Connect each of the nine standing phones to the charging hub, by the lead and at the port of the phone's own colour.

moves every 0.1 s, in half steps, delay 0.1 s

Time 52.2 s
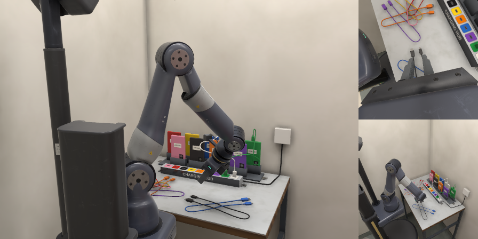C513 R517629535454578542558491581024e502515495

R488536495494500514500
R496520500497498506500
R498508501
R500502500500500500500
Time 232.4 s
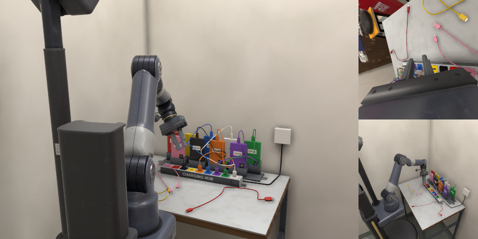C513 R499612584535581453413546516024e470526539

R461538486473462530500
R460536476471464531500
R458534468471466531500
R457538461470466529500
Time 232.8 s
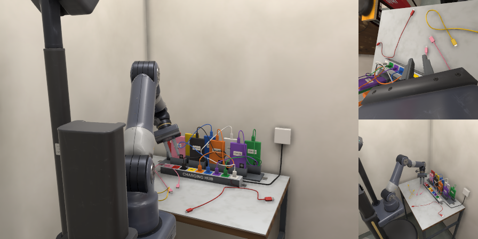C513 R490621581531577444405525481024e468530544

R462546461470472525500
R474560464471482518500
R488560472477492508500
R498542483486498503500
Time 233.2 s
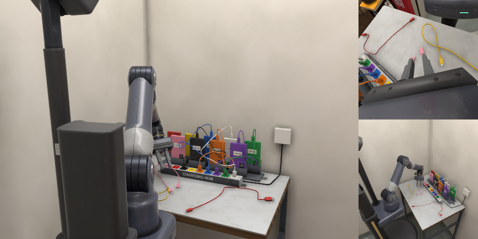C513 R483633573530568433408503461024e465537551

R502524490492500502500
R502512495
R501504497
R501500497
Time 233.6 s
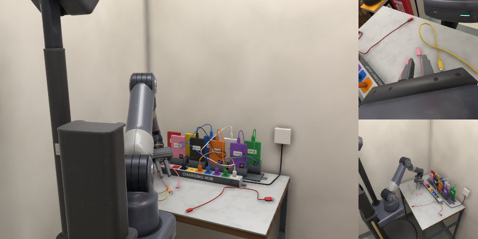C513 R483638572530565430408500461024e465540554

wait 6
R502500499
hold
hold
hold
R506510486500502500500
R513522473
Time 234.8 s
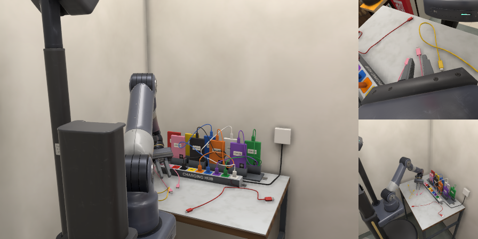C513 R483638572530565430408500461024e466540554

R517530464500504500500
R516532462
R514528466
R510522472
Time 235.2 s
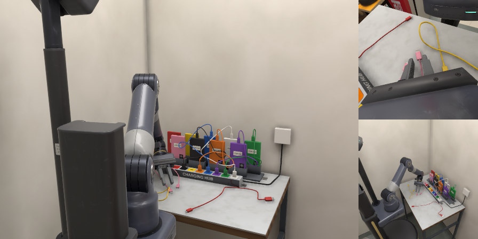C513 R487645564528565429407500463024e468541554

R507512483
R504504491
hold
R501500497
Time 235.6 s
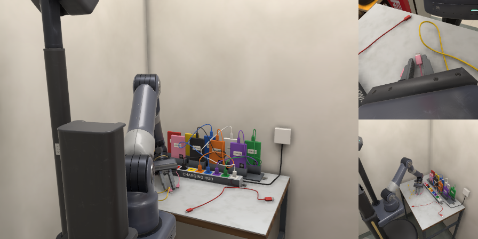C513 R488647561528565429407500463024e469541554

R500500500500500500476
hold
hold
R501500497
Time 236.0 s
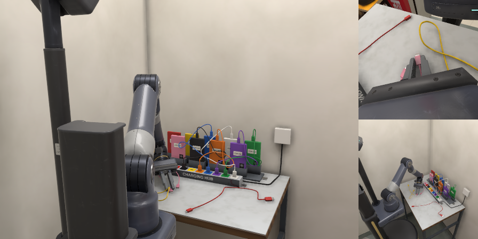C513 R488647561529564429407500463015e469541554

hold
hold
R501480497504500500500
R503454496509502500500
R508428494514502497500
